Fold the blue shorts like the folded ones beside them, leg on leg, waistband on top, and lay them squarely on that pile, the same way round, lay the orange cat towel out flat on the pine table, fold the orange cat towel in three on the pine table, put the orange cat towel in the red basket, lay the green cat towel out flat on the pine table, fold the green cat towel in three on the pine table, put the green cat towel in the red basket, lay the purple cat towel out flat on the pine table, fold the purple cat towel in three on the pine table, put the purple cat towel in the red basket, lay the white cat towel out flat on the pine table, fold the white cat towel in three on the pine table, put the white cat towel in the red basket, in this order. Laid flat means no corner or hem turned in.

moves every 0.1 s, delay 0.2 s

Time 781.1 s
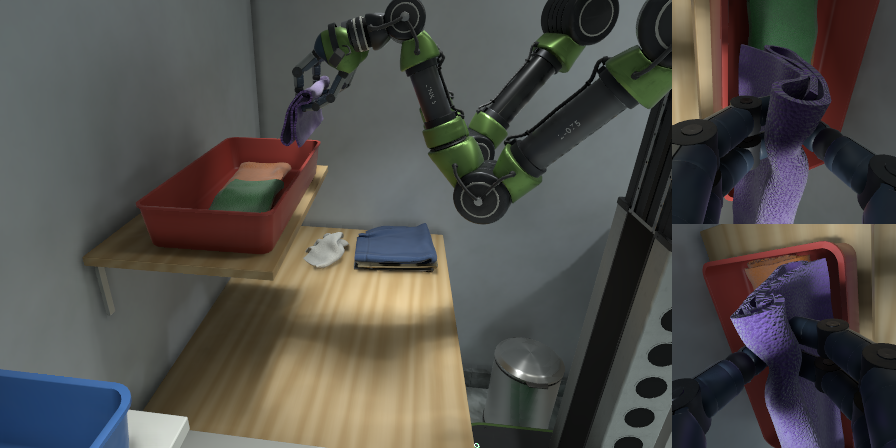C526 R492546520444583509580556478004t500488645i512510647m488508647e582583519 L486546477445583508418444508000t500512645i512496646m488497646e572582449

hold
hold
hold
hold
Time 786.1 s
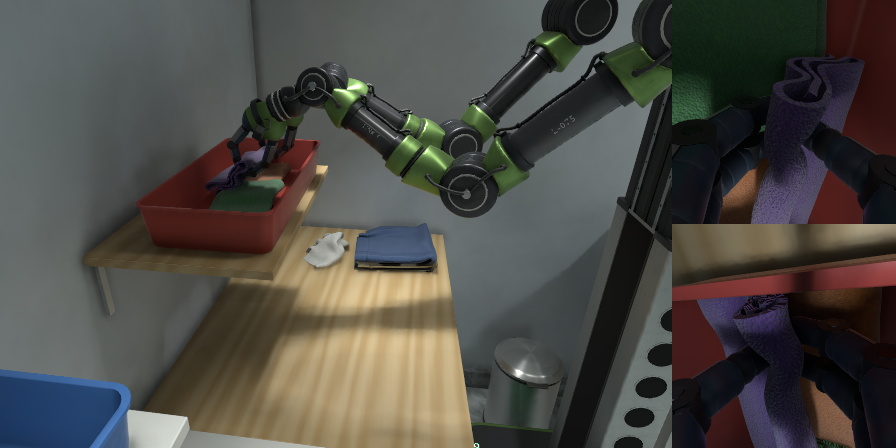C526 R459586524458590506588542477004t500488645i512510647m488509647e576579524 L453583482457590506410457509000t500512645i512496647m488496646e564577446

R503500500500500499500 L503500499500500499500
hold
hold
hold
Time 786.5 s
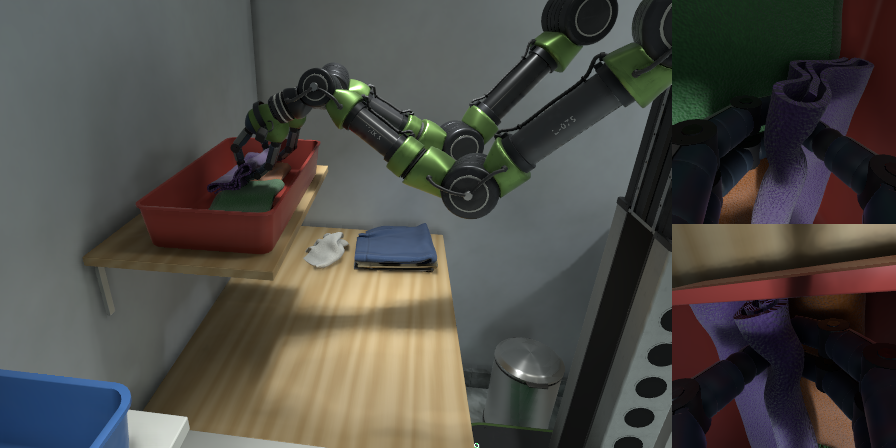C526 R460587524459591505588541477004t500488645i512511647m488509647e577580524 L454584482459591506409459509000t500512645i512496647m488496646e565578446

hold
hold
hold
R502498500 L502498499
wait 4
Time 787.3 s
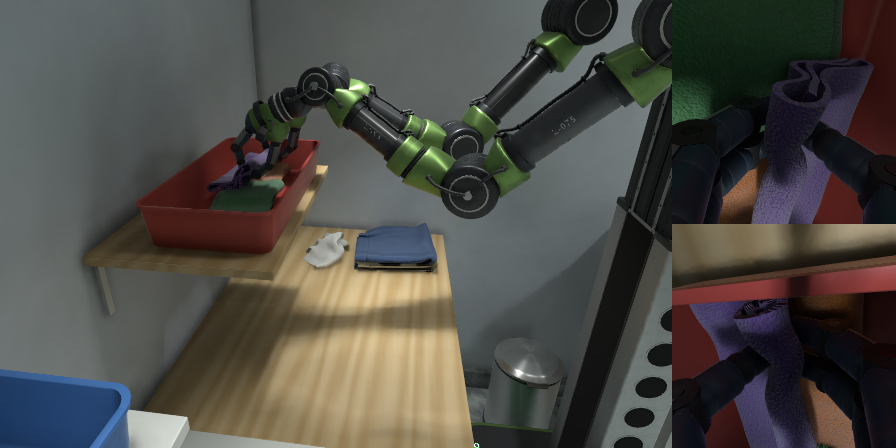C526 R460586524460591505588541477004t500488645i512511647m488509647e577580524 L454583481459591506409459509000t500512645i512496647m488496646e565578446

L502499500
R502499500t500525486i500480489m500480489 Lt500475486i500517490m500517490
R503499500t500504496i500499497m500500497 L503499499t500495496i500497497m500496497
Rt500486500i500515499m500517499 L503499499t500514500i500479500m500479500
R504499499t500481501i500518500m500520500 L504499499t500519501i500476500m500476500
Rt500480501i500519500m500520500 Lt500521502i500477500m500476501
R503499499t500489501i500510500m500510500 L503499500t500511501i500488500m500488500
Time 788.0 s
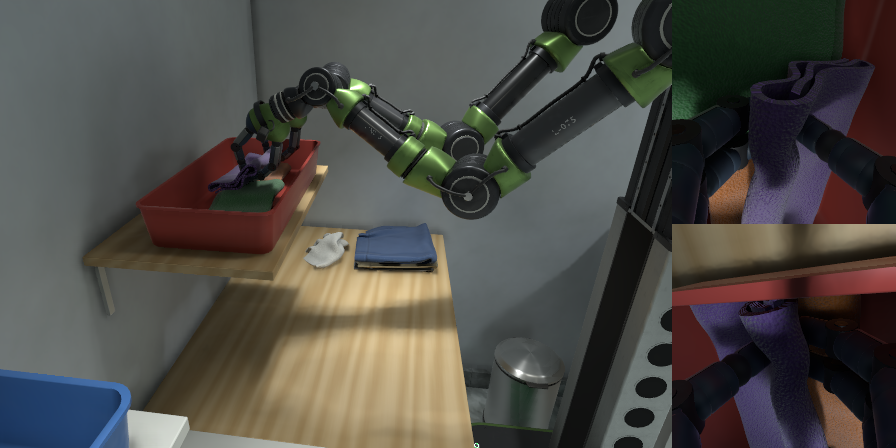C526 R461586524460591505588541477025t500479645i512521646m488520646e577580524 L455583481459591506409459509023t500521645i512481646m488481646e565578446

R503499499t500497500i500503500m500503500 L503499500t500503500i500497500m500497500
Rt500501500i500499500m500499500 L503499500t500499500
R503499499 L503499499
R503498500 L503498499i500501500
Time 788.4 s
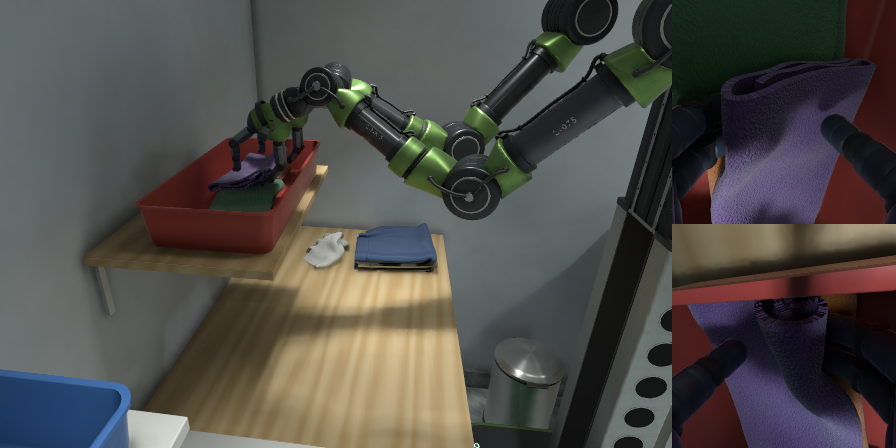C526 R461586524460591505588541477045t500468645i512531646m488530647e577580524 L455583481459591506409459509045t500532645i512469646m488470646e565578446

R503498500t500501500 L503498499t500499500
R503498500 L503499499
R503499499 L503499500
L503499500
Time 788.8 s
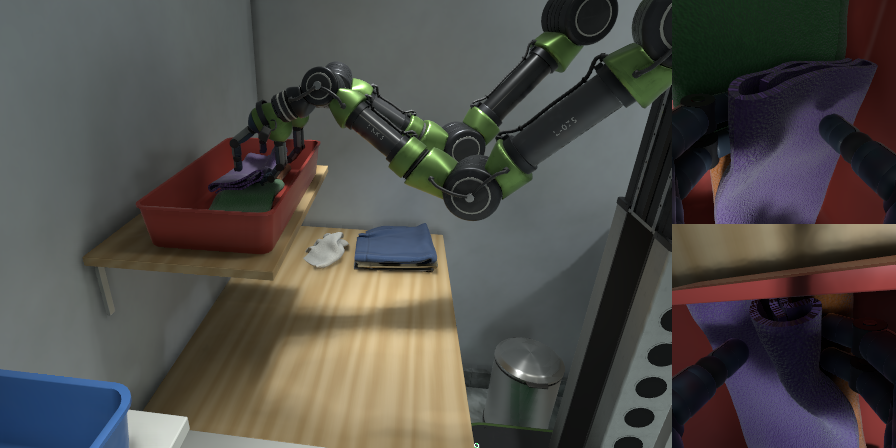C526 R462586524460591505588541477043t500470645i512530646m488530647e578581524 L456583481459591506409459509043t500530645i512471646m488471646e566579446

hold
R502499500
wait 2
R502499500500500498500 L502499499500500498500
R504499499500500496500 L504499499499500496500
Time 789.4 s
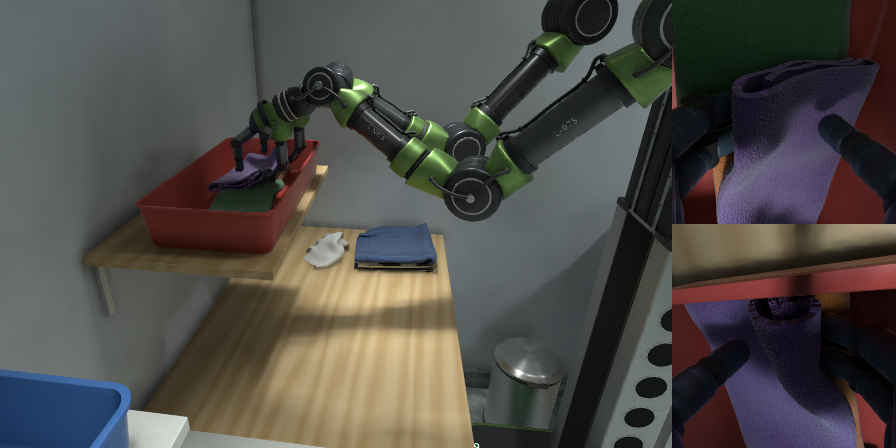C526 R462586524460591505588540477043t500470645i512530646m488530647e578581524 L456583481459591506409459509043t500530645i512471646m488471646e566579446

R505499499499500494500 L506499499499500494500
R507499499499500492500 L507499499498500492500
R509499499498500490500 L508499498498500490500
R510498499499500490500 L509498498498500489500
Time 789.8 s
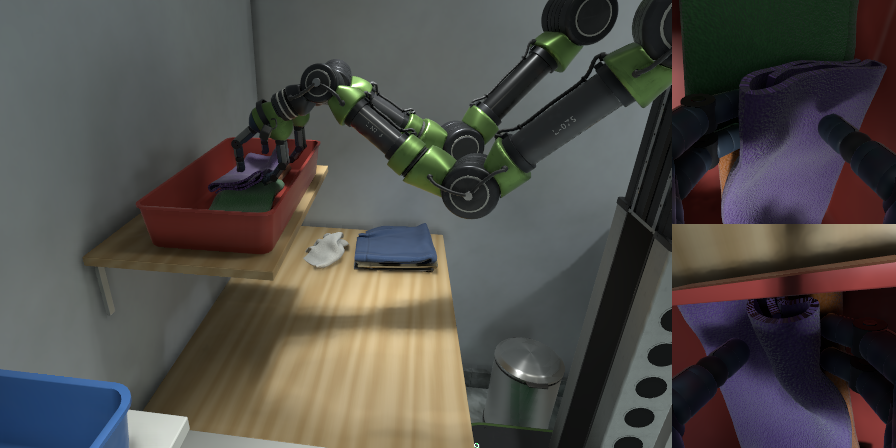C526 R463586524464593505590536477043t500470645i512530646m488530647e577580524 L458583481464593505407463509043t500530645i512471646m488471646e565578446

R510498498499500490500 L510498498499500489500
R510498498499500490500 L511498499499500490500
R510498498498500490500 L510498498499500491500
R510498499498500491500 L510498499499500492500
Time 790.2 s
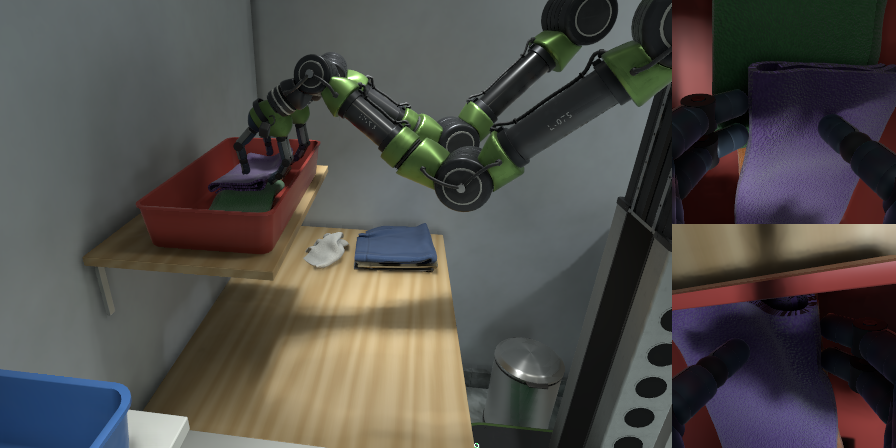C526 R467586523475597504594525476042t500470645i512530646m488529647e574577524 L460583481475597503404475510043t500530645i512471646m488471646e562575447

R508498499499500494500 L508498499499500493500
R506498499499500496500 L506498499499500495500
hold
hold
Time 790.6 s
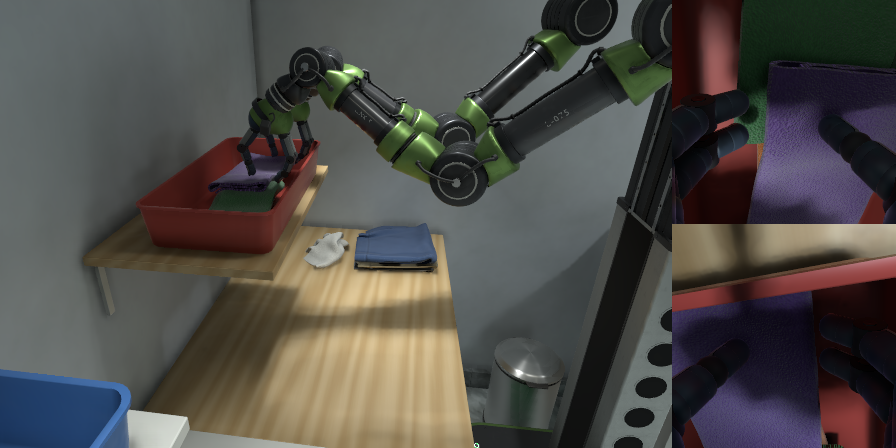C526 R469586523484599502596516476042t500470645i512530646m488529647e571575524 L463583480484599502402484510043t500530645i512471646m488471646e560572448

R502499499500500499500
hold
hold
hold
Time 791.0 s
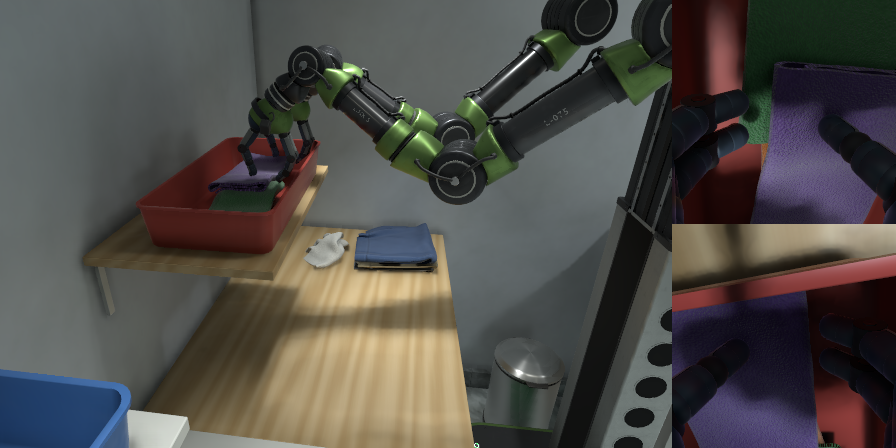C526 R470586523486599502596514476042t500470645i512530646m488529647e571574524 L464583480486599502402486510043t500530645i512471646m488471646e559572448

R503490500501500502500t500505500i500495500m500495500 L504491499500500502500
R505479501501500505500 L505480498501500504500
R507464503502500509500i500495500m500495500 L506466496501500508500
R509453505502500512500t500505500i500495500m500495500 L507457493502500512500
R513447505502500515500i500495500m500495500 L512452491502500515500
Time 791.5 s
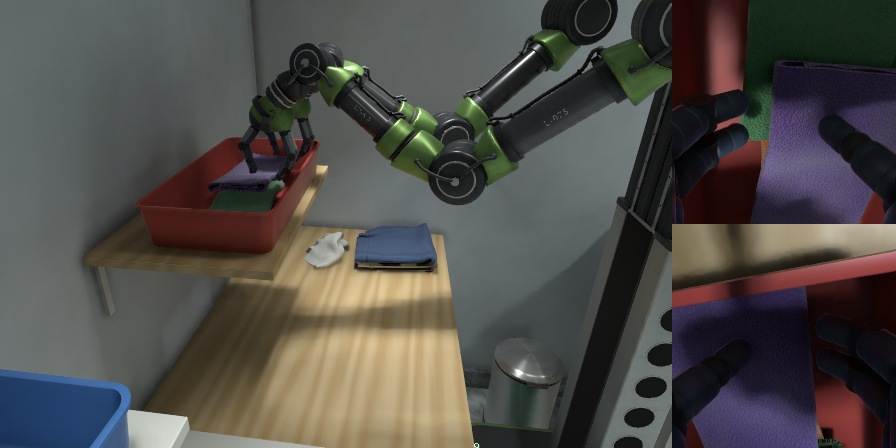C526 R470583523484599502596516476036t500473645i512526646m488526647e571574524 L464580480484599502402484510043t500530645i512471646m488471646e559572448

R520447504502500516500t500505500i500495500m500495500 L518453490502500516500
R532457502503501516500t500505500i500495500m500495500 L530462489502500516500
R544469500502501514500i500495500m500495500 L542474487502499514500
R553484501502503511500t500504500i500495500m500495500 L550487484502499511500
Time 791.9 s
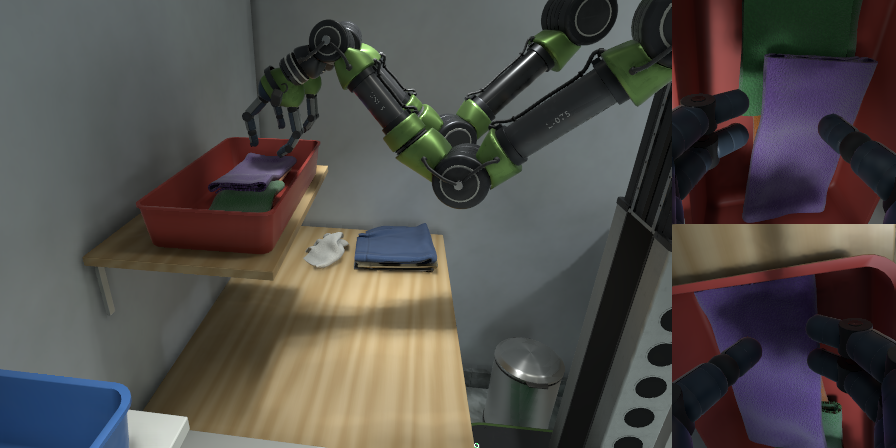C526 R473567525469595504592531477026t500478645i512521646m488521647e573576524 L467565477469595504406469510043t500530645i512471646m488471646e561574447

R557494504501504508500t500504500i500495500m500495500 L553496481502498508500
R557503509500506505500t500504500i500495500m500495500 L552504477502498505500
R554510515499507503500t500504500i500495500m500495500 L550510475502497503500
R549516522499508501500t500504500i500495500m500495500 L547516472502496501500
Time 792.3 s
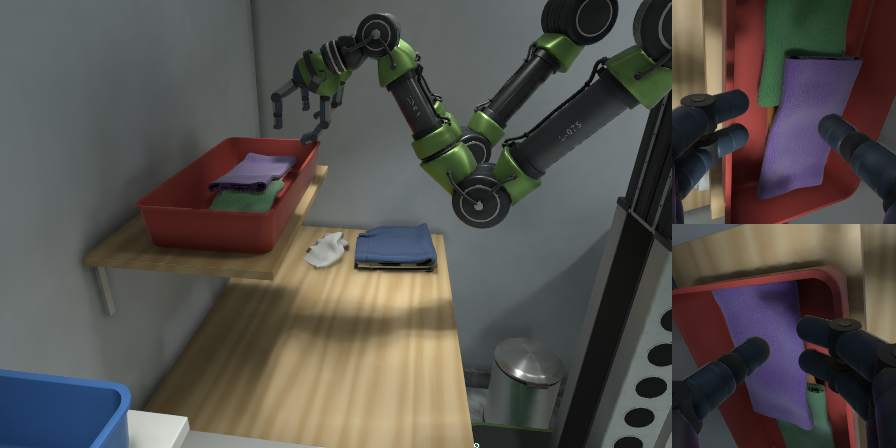C526 R489559526455589507586545475015t500483645i512515647m488515647e583585523 L482559473455589506411455508043t500530645i512471646m488471646e572584445

R542520528499510501500t500504500i500495500m500495500 L545520470502496500500
R530524534498512500500t500504500i500495500m500495500 L542525468502495499500
R519528538498514500500t500505500i500495500m500495500 L538529467502495499500
R511533541498515499500t500505500i500495500m500496500 L533533468503494499500
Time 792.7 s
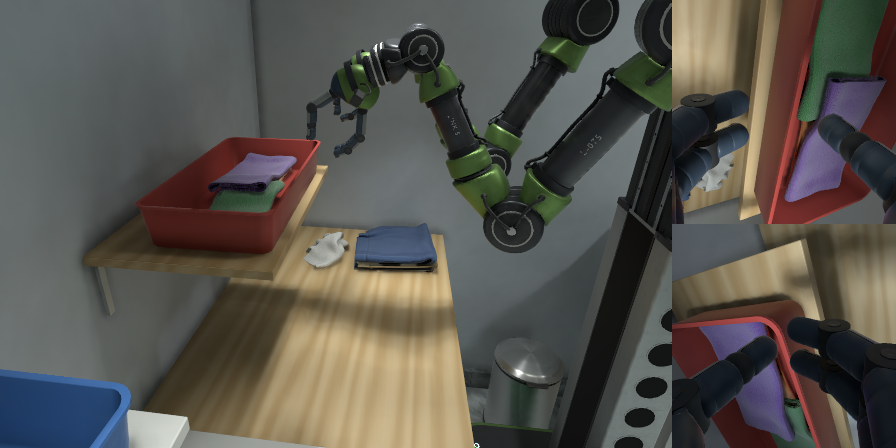C526 R507564534453587511581548466004t500488645i512509647m488509647e600594527 L500564462452587507413451502043t500530645i512471646m488471646e590595436

R508536542499516499500t500505500i500497500m500497500 L528536469503494499500
R506538542499516499500t500507497i500494497m500494497 L524538471503494498500
R505538542500516499500t500517491i500485493m500485493 L521538473503494498500
R505538542500516498500t500525484i500479488m500478488 L520539474503494498500
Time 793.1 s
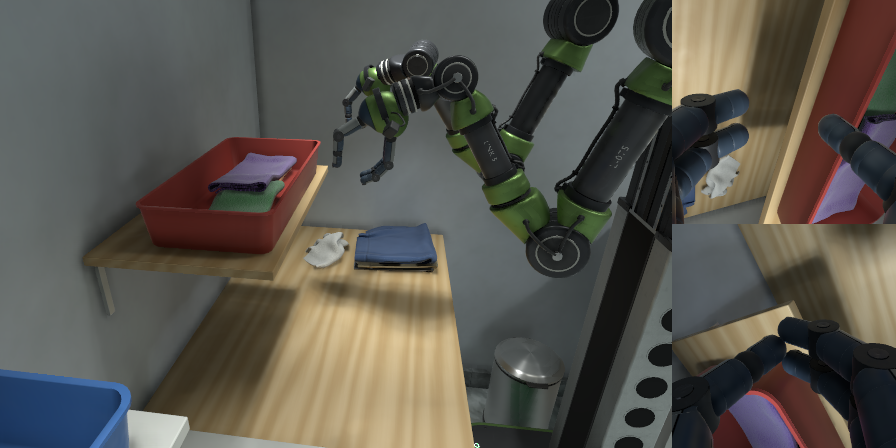C526 R511574546455588516575547452000t500493645i512505647m488505647e607597530 L510574453452587507412452496043t500530645i512471646m488471646e603600429

R504538542500516498500t500521487i500482491m500482491 L518538474503493499500
R501537542500516498500t500514492i500488494m500488494 L518538475504491498500
R496537542500516498500t500506496i500494497m500494497 L517537475504490498500
R489535542500516497500t500500499i500499500m500499500 L515536476505488498500
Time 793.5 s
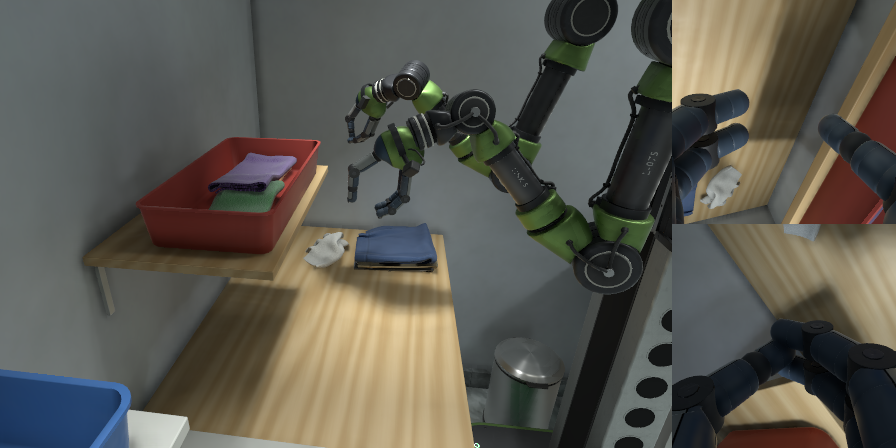C526 R512589563462589524564544437000t500498643i512501645m488501645e614599533 L517589443453588507412455486043t500530645i512471646m488471646e624602420

R484533541500515497500t500497501i500502501m500502501 L513534478505488498500
R480529537500514497500 L511530481505489498500
R480525533500512498500i500501500m500501500 L509525484505490498500
R483518525500509498500 L507519488504492498500
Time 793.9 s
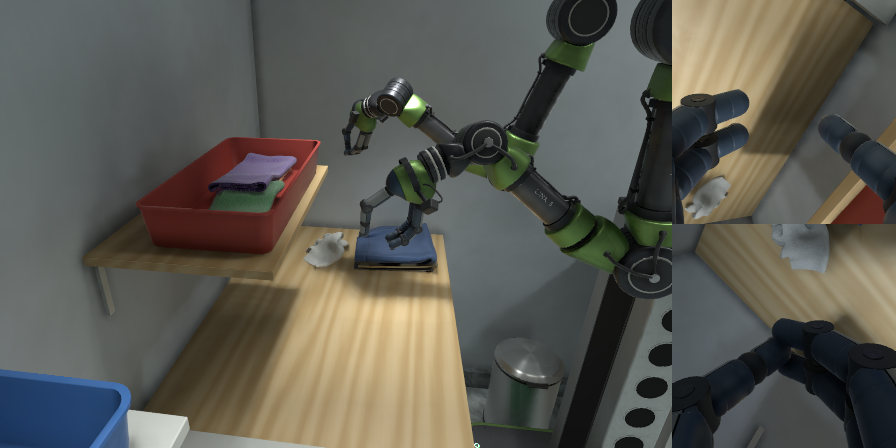C526 R509600575469590529554542427000t500495643i512502646m488502646e611598534 L522600436455589506413458474043t500530645i512471646m488471646e634602418

R487513518500507499500 L505514491503494498500
R493507510 L503508495501496499500
hold
hold
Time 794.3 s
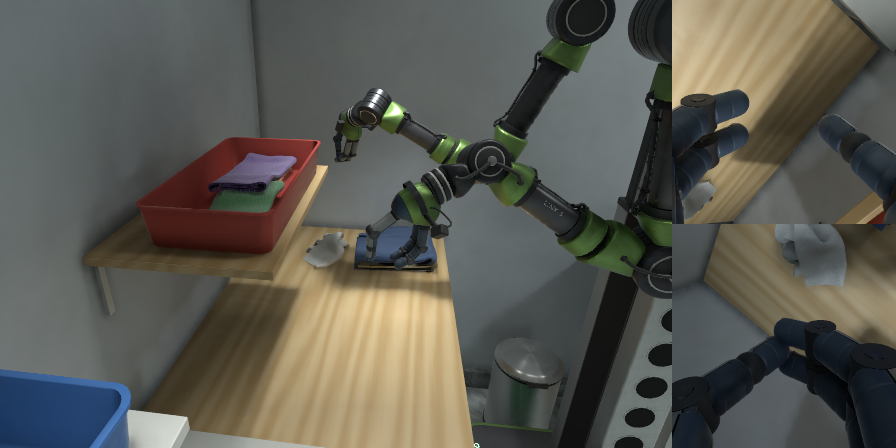C526 R502607585475591532546540421000t500495644i512503646m488503646e603596537 L524607431456590507415462463043t500530645i512471646m488471646e639601417

hold
hold
R501501500 L501502499
R501506500e499506500 L501506499e499506500
R501511500e499512500 L501511499e499512500
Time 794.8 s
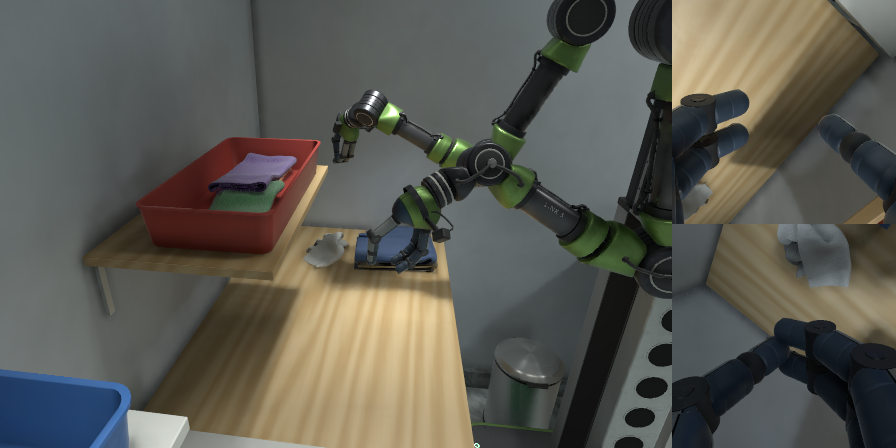C526 R502608586476591533545541420000t500495644i512503646m488503646e602595538 L524608431457590506416462461043t500530645i512471646m488471646e640601417

R501517500e499518500 L501516500e498519500
R501521499e499522500 L501521500e499523500
R501526499e500525500 L501526500e500525500
R501531499e501527500 L501531500e502526500
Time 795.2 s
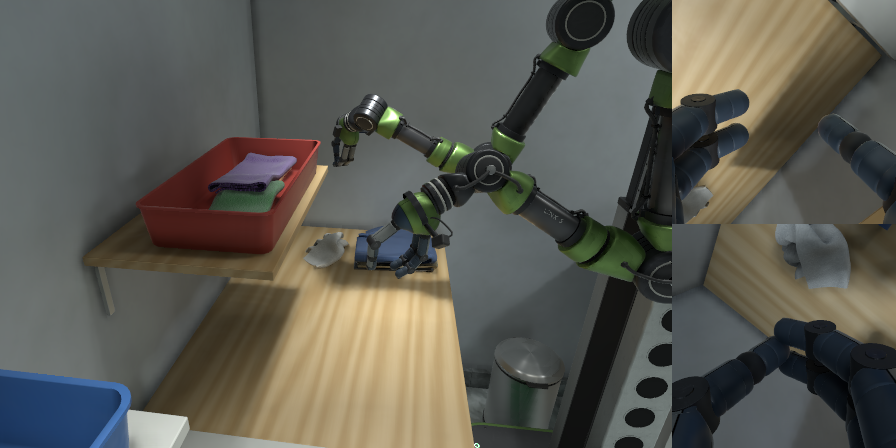C526 R501612587476591533545541420000t500495644i512503646m488503646e602598538 L524612431457590506416462461043t500530645i512471646m488471646e640604417

R501531500t500501500e501527500 L502531500e502526500
R502528500i500499500e500527500 L502529500e501526500
R502525500e499526500 L501526500e500527500
R501525500e499526500 L501526500e499527501
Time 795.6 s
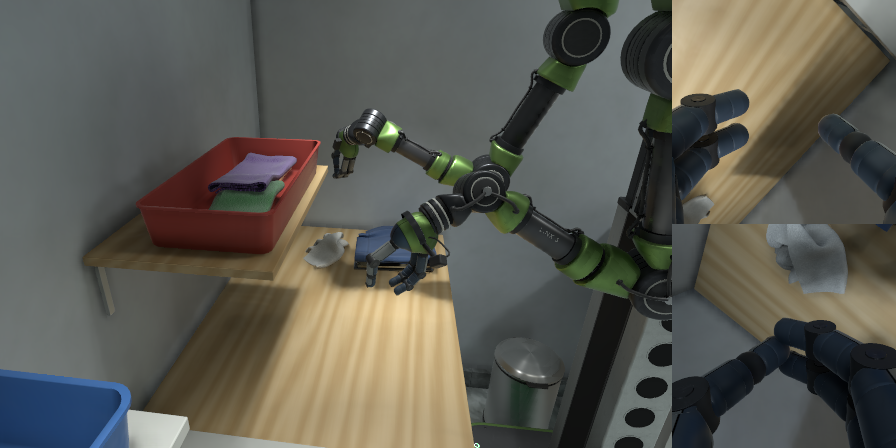C526 R501623586476591533545540420000t500495644i512503646m488503646e603609537 L524623431457590506416462461043t500530645i512471646m488471646e640615417

R501526500e499526500 L501526500e499527501
R501525500e499526500 L501525499e499527501
R501526499e499526500 L501526499e499527501
R501525499m500499500e499526500 L501525499e498527501
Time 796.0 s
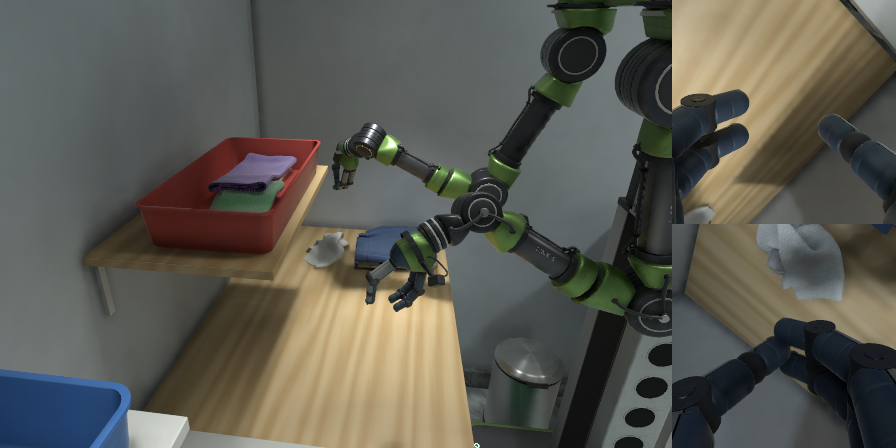C526 R502631586476591533545540420000t500495644i512503646m488503646e603616537 L524631431457590506416462461043t500530645i512471646m488471646e640622417

R501526499e499526500 L501526500e499527500
R501525500e499526500 L501525500e499527500
R501526500e499526500 L501526500e499527500
R501525500e499526500 L501525500e499527500
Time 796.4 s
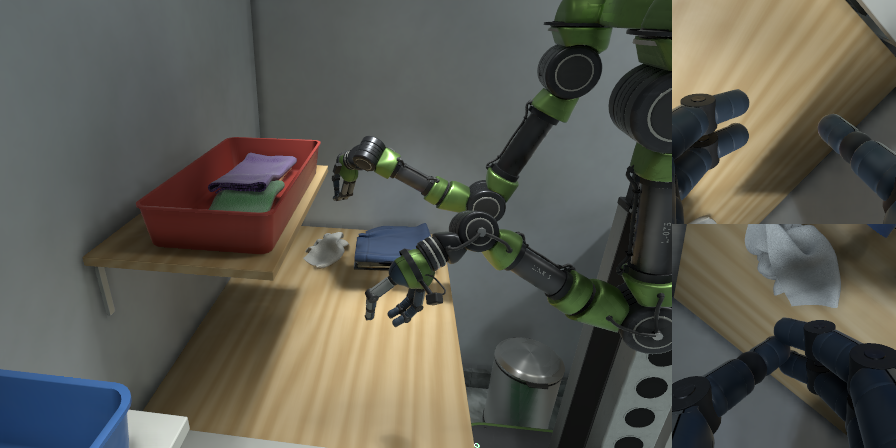C526 R502640586476591533545541420000t500495644i512503646m488503646e603625537 L524640431457590506416462461043t500530645i512471646m488471646e640631417

R501525500e499526500 L501526500e499527500
R501526500e499526500 L501526500e499527500
R501526500e499526500 L501527500e499527500
R501526500e499526500 L501526500e499527500
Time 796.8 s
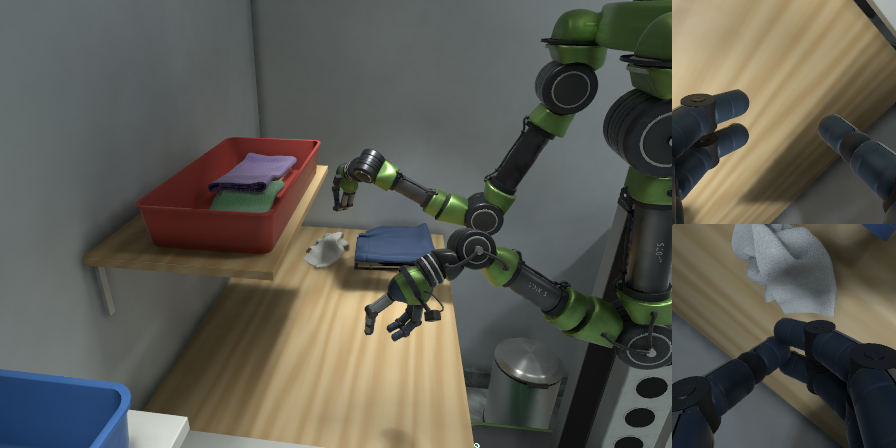C526 R501649586476591533545541420000t500495644i512503646m488503646e603635537 L524649431457590506416462461043t500530645i512471646m488471646e640640417

R501525499e499526500 L501525499e499527501
R501525499e499526500 L501526499e499527501
R501525499e499526500 L501526499e499527501
R501526500e499526500 L501526500e499527500
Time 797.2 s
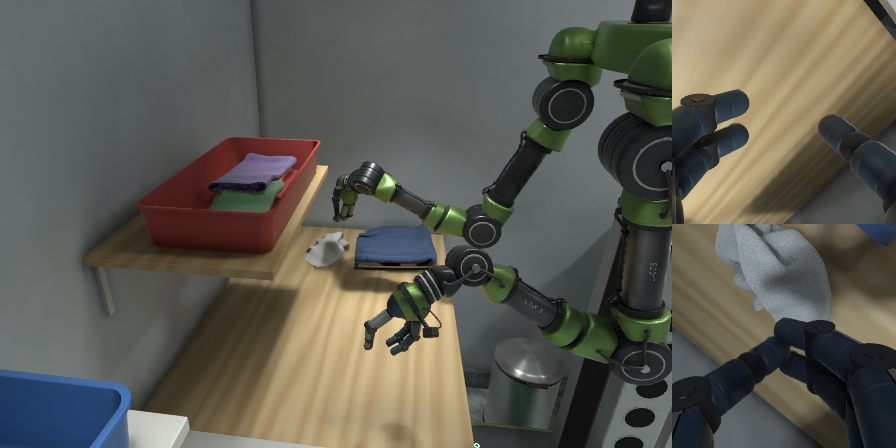C526 R501659586476591533545541420000t500495644i512503646m488503646e603646537 L524659431457590506416462461043t500530645i512471646m488471646e640651417

R501525500e499526500 L501525500e499527500
R501525500e499526500 L501525500e499527500
R501523500e499526500 L501523500e498527501
R501520500e497525501 L501520500e496527501
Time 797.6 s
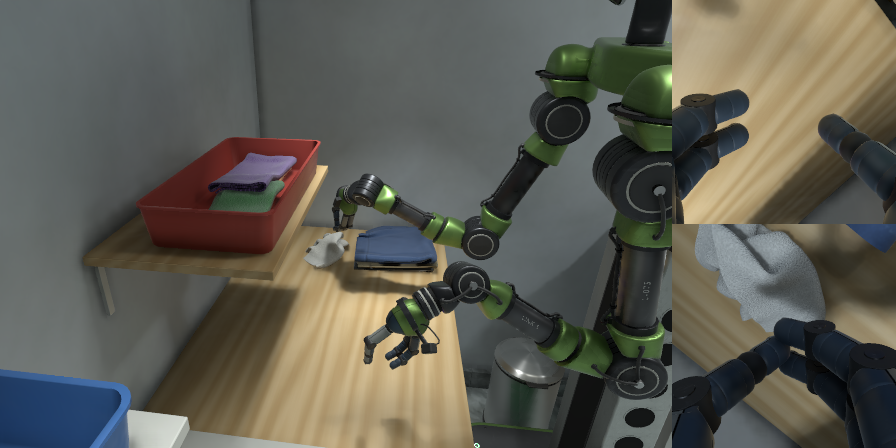C526 R502667586476591533545541420000t500495644i512503646m488503646e603653537 L524667431457590506416462461043t500530645i512471646m488471646e640658417

R501514500e498520500 L501515500e496521501
R501509500e498512500 L501509500e497513501
hold
hold
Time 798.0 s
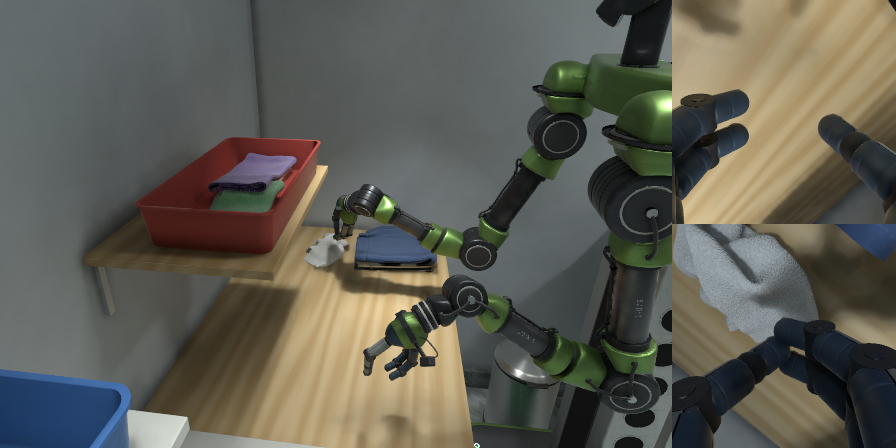C526 R502675586476591533545541420000t500495644i512503646m488503646e602661538 L524675431457590506416462461043t500530645i512471646m488471646e640667417

hold
R497501501500501500500
R492503503499502499500
R485507506499503499500
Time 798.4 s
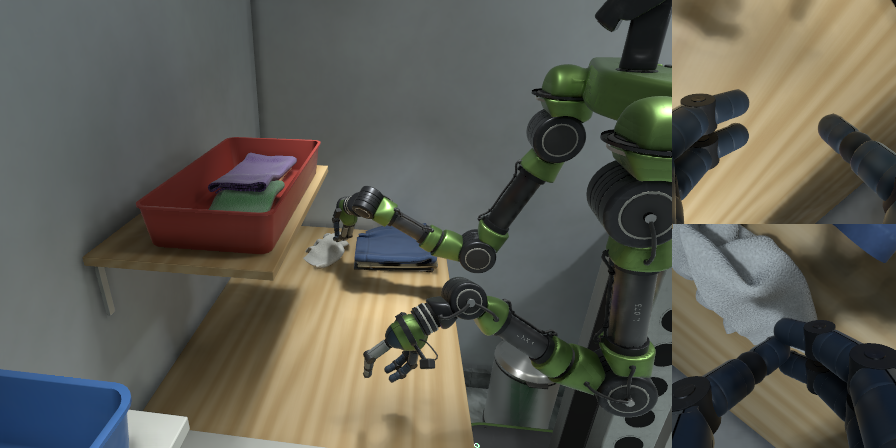C526 R502676587476591533545541420000t500495644i512503646m488503646e602663538 L524675431457590506416462461043t500530645i512471646m488471646e639668417

R480510508498504498500
R478513509498504498500
R478514509497504498500
R479516509497505499500
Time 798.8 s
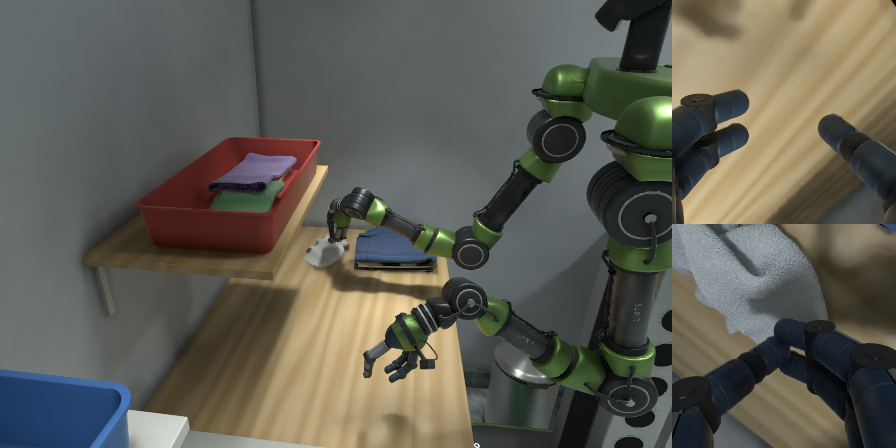C526 R496678589478592532542538418000t500495644i512503646m488503646e597660539 L524676431457590506416462461043t500530645i512471646m488471646e640668417

R480517508497505499500
R481519508498504499500
R482520508498503498500
R484522507498503498500
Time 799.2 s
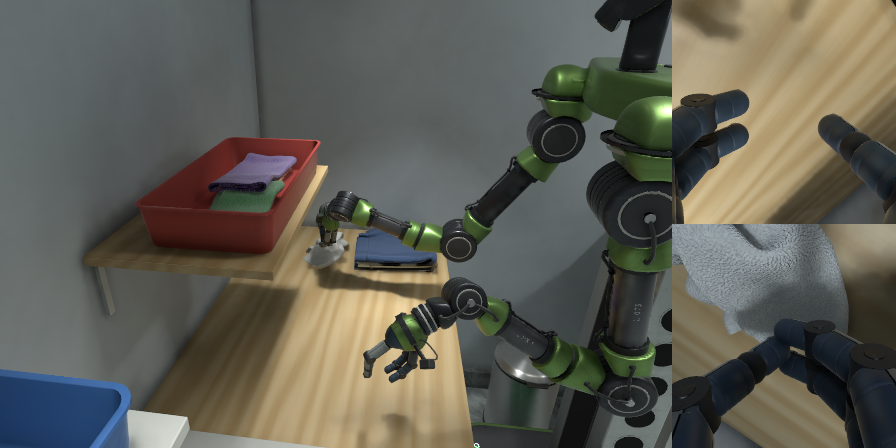C526 R488685592483594530538534414000t500495644i512503646m488503646e587654541 L524676431457590506416462461043t500530645i512471646m488471646e640668417

R487523506498503499500
R491523504
R496521502499502500500
R499517500
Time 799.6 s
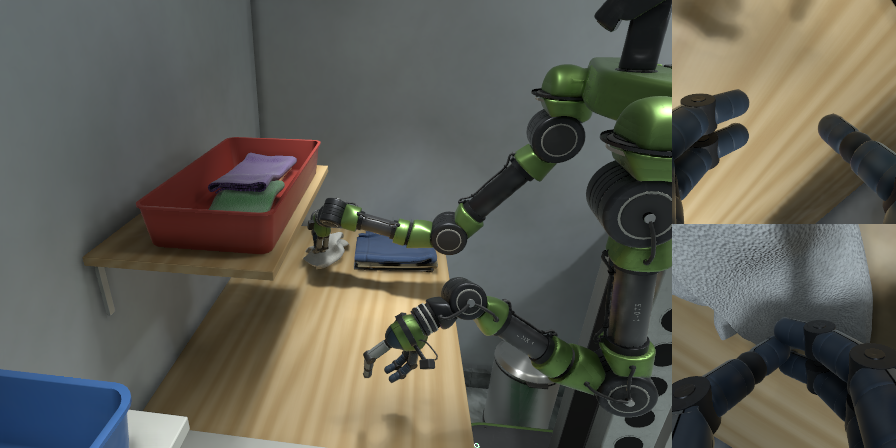C526 R483692594486595528536532412000t500495644i512503646m488503646e582651543 L524676431457590506416462461043t500530645i512471646m488471646e640668417

R500513500
Rt500505498i500495498m500495498
Rt500517490i500486492m500486492
R501500499t500526482i500478487m500478487
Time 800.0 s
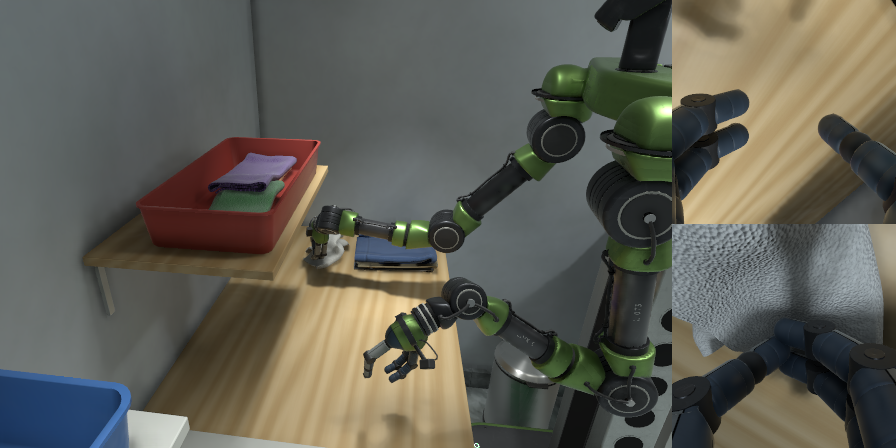C526 R482698594486595528535531412000t500495644i512503646m488503646e580649544 L524676431457590506416462461043t500530645i512471646m488471646e640668417

Rt500527481i500478486m500477486
Rt500524483i500479487
Rt500522485i500481488m500480488
Rm500481488
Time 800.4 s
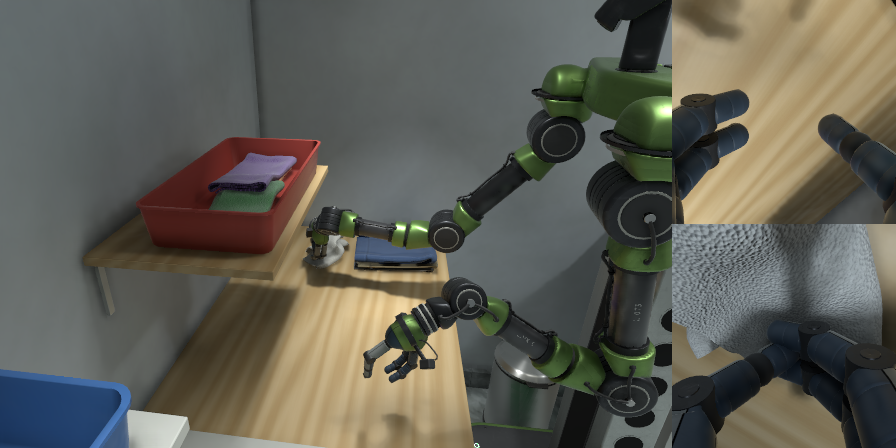C526 R482699594486595528535531412000t500501641i512499644m488498644e580649543 L524676431457590506416462461043t500530645i512471646m488471646e640668417

R501500500
R501502500
R501504500
R501505500
R501504500
R501503500
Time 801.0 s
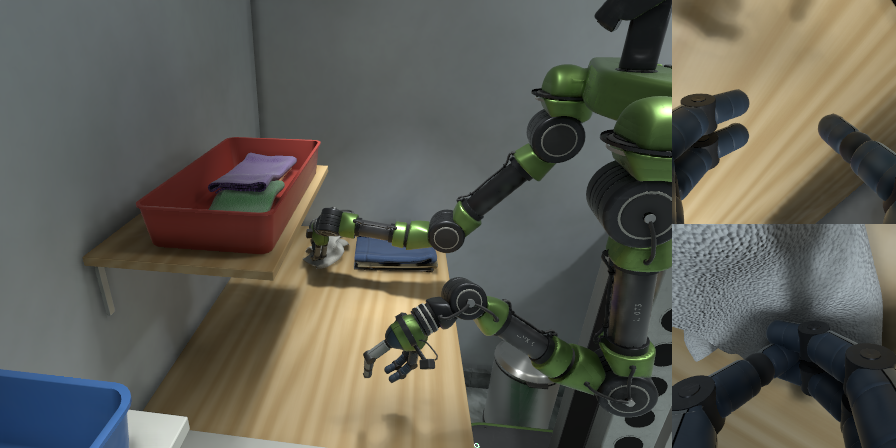C526 R482700594486595528535531412000t500501641i512499644m488498644e581649543 L524676431457590506416462461043t500530645i512471646m488471646e640668417

hold
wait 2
R500500499
R499500494500499500500
R497500486
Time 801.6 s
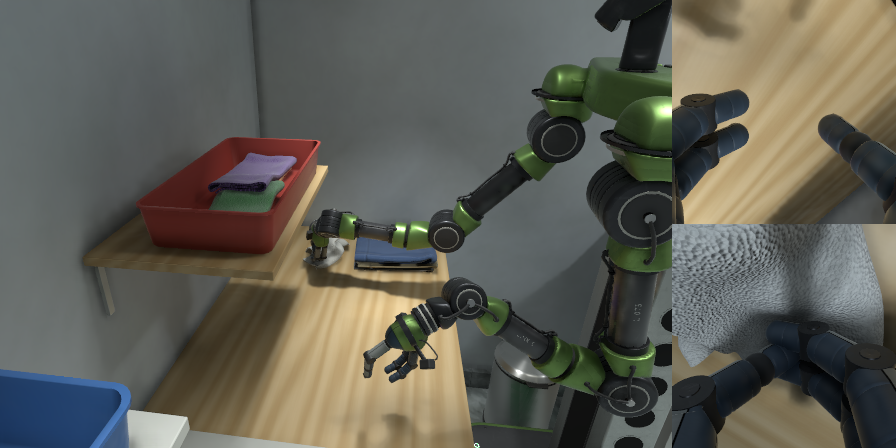C526 R482701594486595528535531412000t500501641i512498644m488498644e580649543 L524676431457590506416462461043t500530645i512471646m488471646e640668417

R494500476500498500500
R492501469500498500500
R492501464499497500500
R493501463499496500500
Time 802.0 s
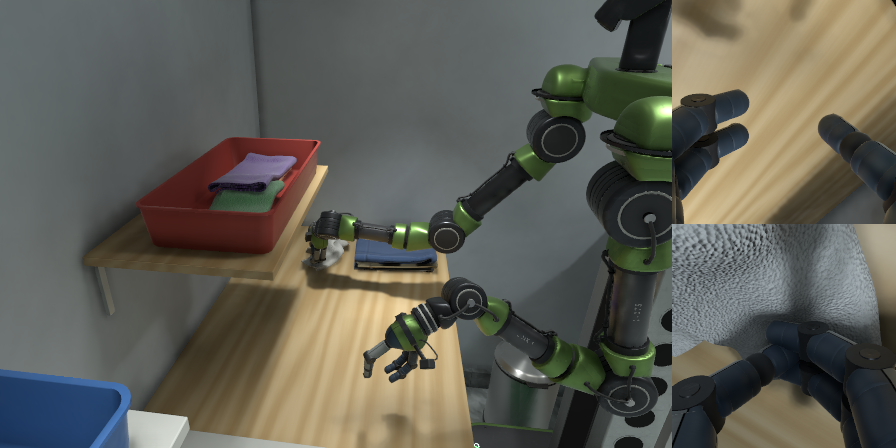C526 R481701590486595528536531412000t500501641i512498643m488498644e580649542 L524676431457590506416462461043t500530645i512471646m488471646e640668417

R494501462499496500500i500482489
R495502462500495500500
R495501461500494500500
R496501461500493500500
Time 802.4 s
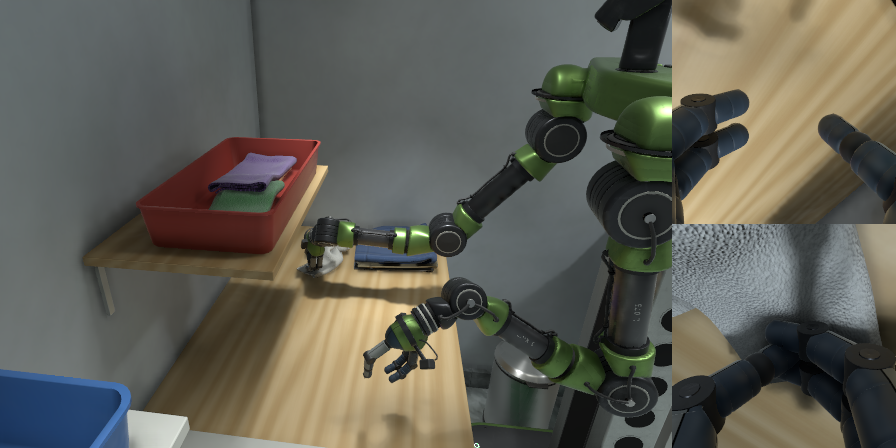C526 R478702577485595526540530414000t500501641i512498643m488498644e580650536 L524676431457590506416462461043t500530645i512471646m488471646e640668417

R497501461500493500500
R498501461500492500500
R499501461499491500500
R501501461499490500500
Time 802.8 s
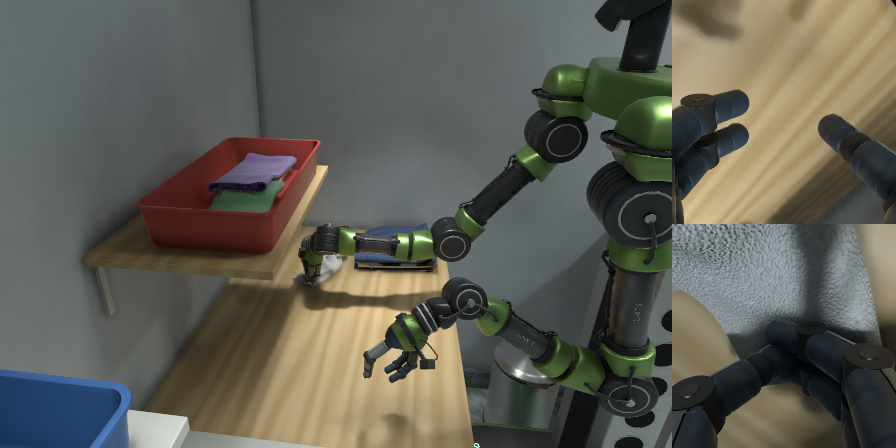C526 R477702563483595526547531417000t500501641i512497643m488498644e581651531 L524676431457590506416462461043t500530645i512471646m488471646e640668417

R503501461499489500500
R504501462500488500500
R506501462500487500500
R508501462500486500500
